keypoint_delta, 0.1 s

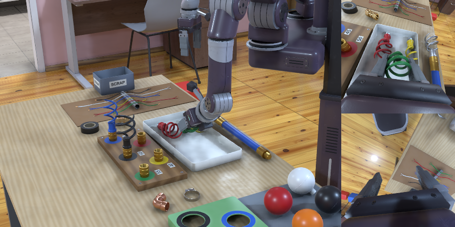R 50 625 2046, 0 100 0, -47 0 -88, 94. L 31 747 1635, -35 61 71, 89 -2 46, 55. Camera 803, -2 40 92, 100 4 0

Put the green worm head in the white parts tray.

R502500502499500500499500500 L501500501496501498506500504
